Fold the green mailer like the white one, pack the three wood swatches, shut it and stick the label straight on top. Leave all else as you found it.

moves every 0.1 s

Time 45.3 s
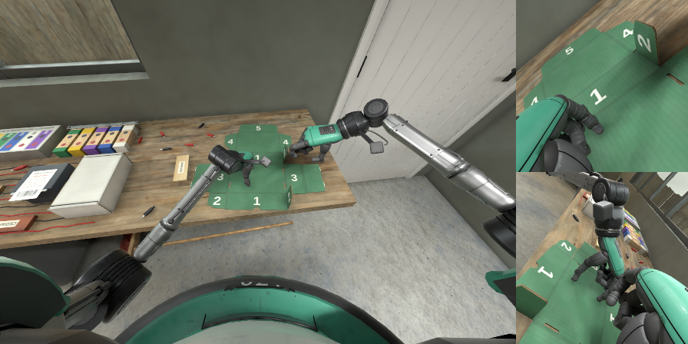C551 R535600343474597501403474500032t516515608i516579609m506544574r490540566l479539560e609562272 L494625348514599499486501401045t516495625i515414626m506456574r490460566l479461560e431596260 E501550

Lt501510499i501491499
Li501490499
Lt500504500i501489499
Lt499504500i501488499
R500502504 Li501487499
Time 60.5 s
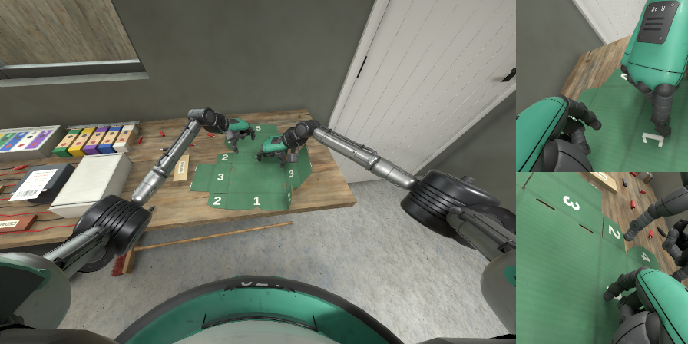C551 R511626363503600509405500532053t515502624i515594625m506545565r490542557l479541552e585567289 L488615378512599509431515430050t516498625i515408625m506456574r490460566l479461560e431581283 E501550

Rt500505501i500492501m500499502r500499502l500500501 L507510505498489503500
Rt500504501i500493501m500499503r500499503l500499502 L508512506498487503500
Rt500503500m500499504r500499503l500499503 L507517506499485503500
Rt501504500 L506516505500488502500e506504498
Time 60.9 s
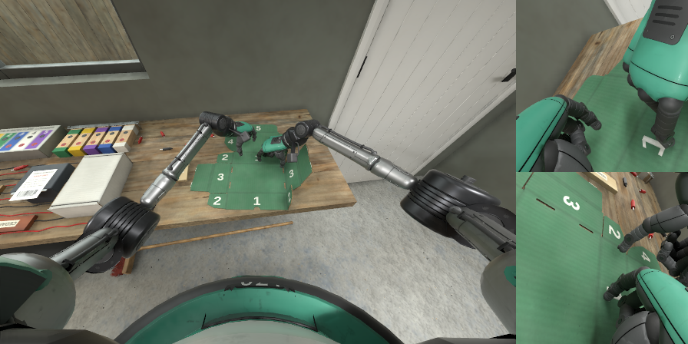C551 R511626363503600509405500532052t515502625i514594625m506544567r490541560l478540554e585567289 L491619379507599508444511418050t516498625i515408625m506456574r490460566l479461560e435582283 E501550

Rt501505500i501491501 L505513503e500501500
Ri501492501
Rt501504500i501493501
Rt500503500m500500501r500500501 L497494502500506500500
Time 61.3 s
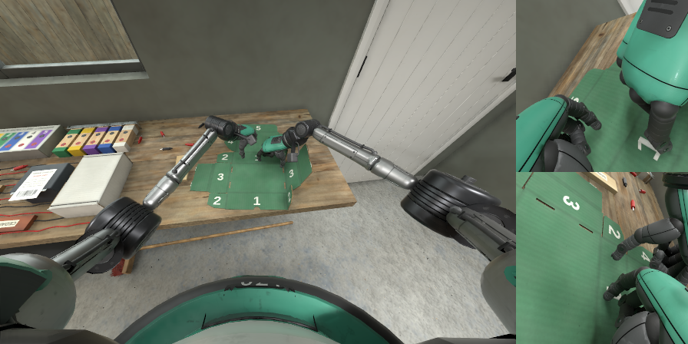C551 R511626363503600509405500532052t515502624i515594625m506544569r490541561l478540556e585567289 L492621379506599509448511415050t516498625i515408625m506456574r490460566l479461560e435582282 E501550

Ri500494501l501500501 L494486500500513500500
Rt500502501m500500502r500500502 L491484500500515500500
Ri500494501l501500502 L491489499499514500500
Rm500500502r500500502 L493494499499513500500
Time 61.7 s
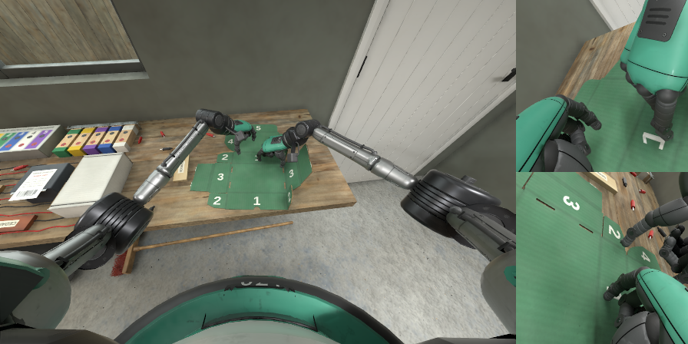C551 R511626363503600509405500532052t515502624i514594625m506544571r490541563l479540557e585567289 L489616378507599509434511426050t516498625i515408625m506456574r490460566l479461560e431580284 E501550

Ri501495501 L493496499499513500500
L489496499499514500500
L484497499499515500500
Rt500503500i500494501 L481500500499511500500
